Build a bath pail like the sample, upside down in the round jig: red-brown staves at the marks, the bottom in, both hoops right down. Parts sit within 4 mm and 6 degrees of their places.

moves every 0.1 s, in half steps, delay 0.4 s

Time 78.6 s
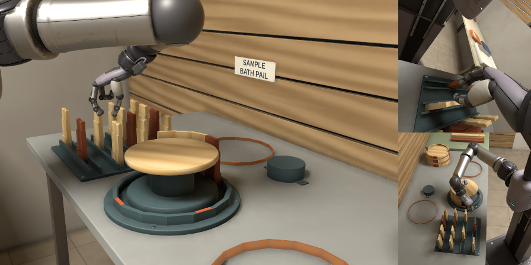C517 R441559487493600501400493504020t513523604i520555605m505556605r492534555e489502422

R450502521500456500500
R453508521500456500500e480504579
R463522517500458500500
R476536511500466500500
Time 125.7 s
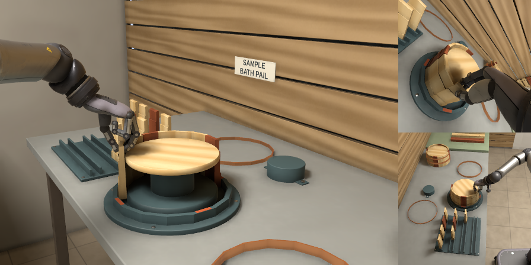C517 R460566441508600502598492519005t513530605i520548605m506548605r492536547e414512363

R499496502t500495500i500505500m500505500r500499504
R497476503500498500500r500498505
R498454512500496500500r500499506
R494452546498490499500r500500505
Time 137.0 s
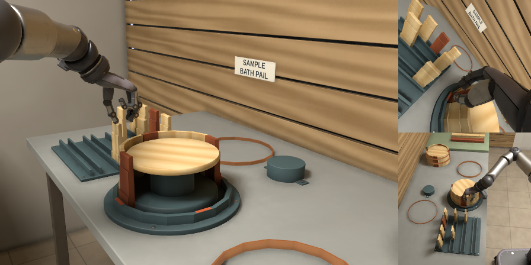C517 R454559478505600503584494553020t513523605i520555605m505555605r492534555e432505389

R472498631
R470498630e490504631
R471502626e482512621
R477520599
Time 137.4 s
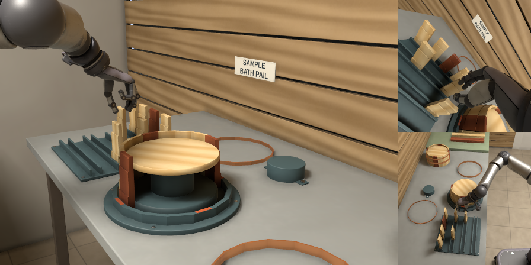C517 R450559501505600503584494554020t513523605i520555605m505555605r492534555e437504412

R483536569
R490542535
R494534513
R497520503
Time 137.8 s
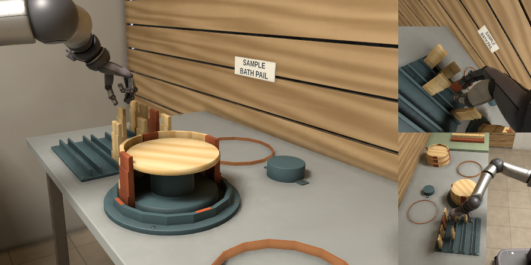C517 R445560523505600503584494554020t513523605i520555605m505556605r492534555e434505434

hold
hold
hold
hold
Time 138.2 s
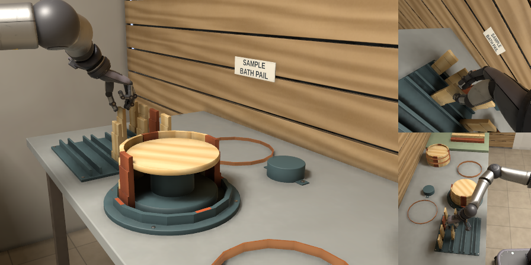C517 R444567527505600504584493554020t513523605i520555605m505556605r492534555e433508439

hold
R497498497
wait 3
R497504500t500504500i500496500m500495500
R497508500t500505500i500495500
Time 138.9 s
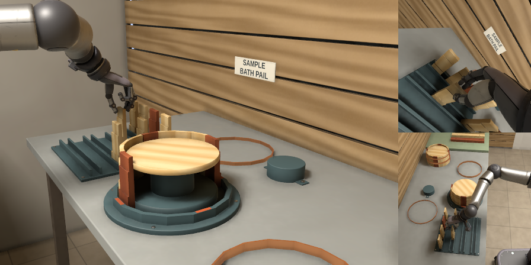C517 R444567527505600504584493554020t513523605i520555605m505556605r492534555e433508439

R497508500t500505500i500495500m500494500
R497504500t500505500i500495500m500494500
Rt500505500i500495500m500494500
Rt500505500i500494500m500494500
Rt500501500i500496500m500498499
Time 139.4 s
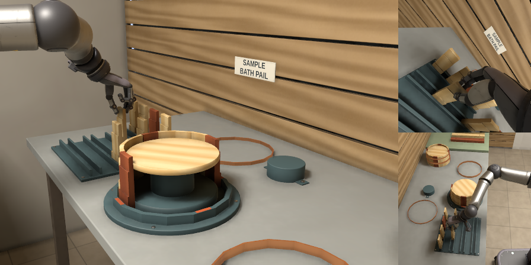C517 R444568527506600504584493554011t513527605i520551605m505551606r492534555e433508439

Rt500506498i499498499m500497498
R497500500t501511496i498497498m500496497r500500498
Rt501514495i498496498m500495497
Ri499495498m499494497r500500497
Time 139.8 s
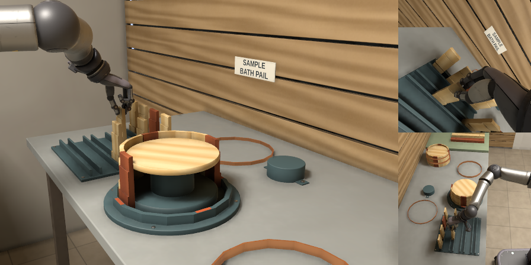C517 R444568527506600504584493554006t513528605i521547606m505547606r492534555e433508439

Ri499493498m499493497
Rr500500498
R497496500r500500498
R497486500
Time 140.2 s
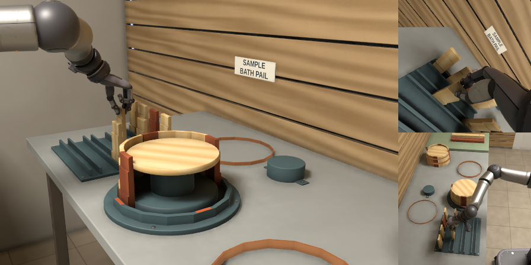C517 R444569527505600504584493554004t513531604i520547606m505547606r492534552e433508439

R497470500r500500498
R498442499
R498418496498498499500r500500498e503468484
R501394486498494499500
R503384471500492500500
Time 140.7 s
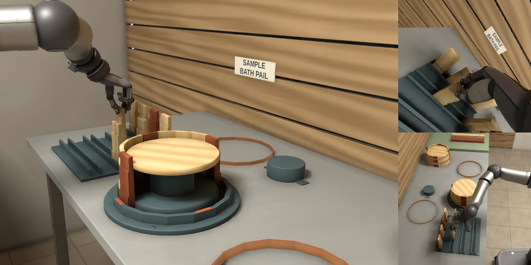C517 R444567527505600504584493554004t513530605i520547606m505547606r492534550e433507439

R507390444500490500500r500501499
R511406419500490500500e511462409
R515432394500490500500e512482386
R518458381500490500500e507498373
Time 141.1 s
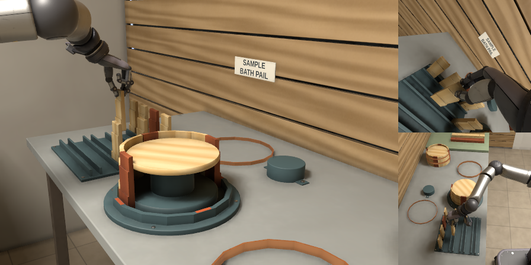C517 R444551525506600504582493556004t513530605i520547606m505547606r492534549e433500435

R520478373500490500500r500501499e499512364
R520492370500488500500
R520496370500488500500
R518498371497490500500
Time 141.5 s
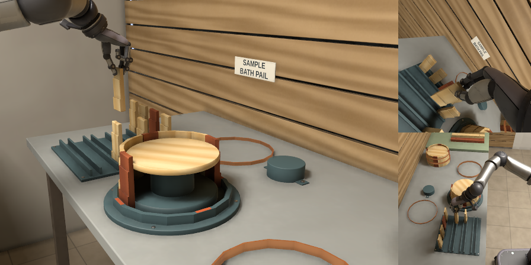C517 R447537508506600505579493561004t513530605i520547606m505547606r492535548e435496416

R518500371497490500500
R518500371497490500500
R520500370500490500500
R521498371500490500500
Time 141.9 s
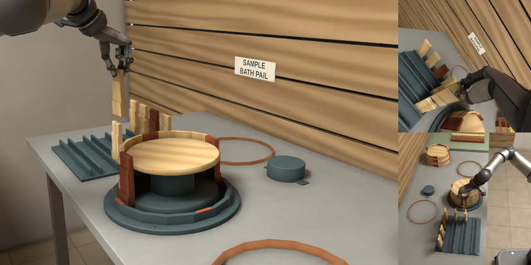C517 R451536485505600505574492567004t513530605i520547606m505547606r492536547e432499392

R521498371500490500500
R521498371499490502500
R521498371499490502500
R521500371500490500500e417540441
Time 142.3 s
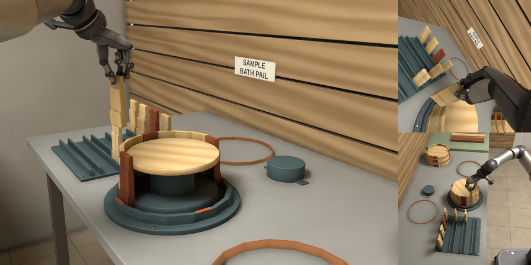C517 R455536462505600505570493571004t513530605i520547606m505547606r492536547e421506370

R521502371498490499500e421534452
R522508374498490499500
R523534391497490500500
R525564418500490500500
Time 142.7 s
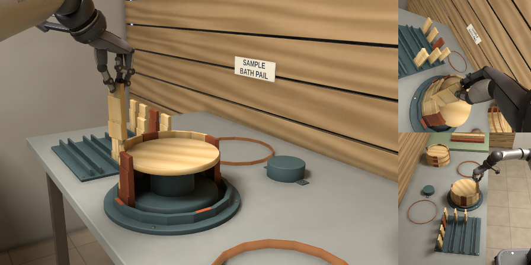C517 R459536439504600506566493575004t513530605i520547606m505547606r492536547e407515357

R524594458500490500500
R521608493498490499500
R516598513
R510576516497496500500
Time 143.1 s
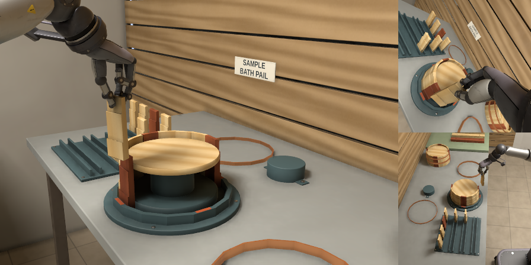C517 R464542419504600506561493579004t513530605i520547606m505547606r492536547e395520351

R504544511
R502520507
R500506503
hold
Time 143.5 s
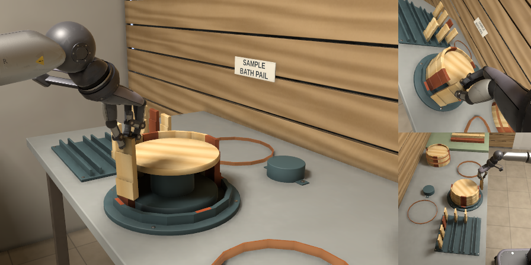C517 R467559419504600506557493582004t513530605i520547606m505547606r492536547e395520351

hold
hold
hold
hold
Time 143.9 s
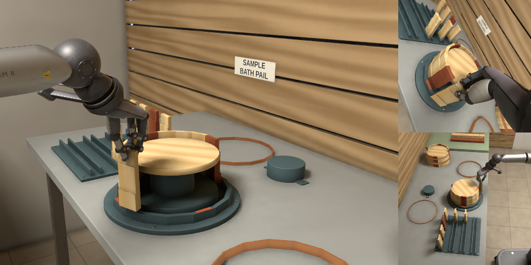C517 R467561419504600505557494582004t513530605i520547606m505547606r492536547e396520351

R499498504
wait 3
R505500504507492498500
R511500506512486497500
R514502514511486499500
R515502520
R511502522
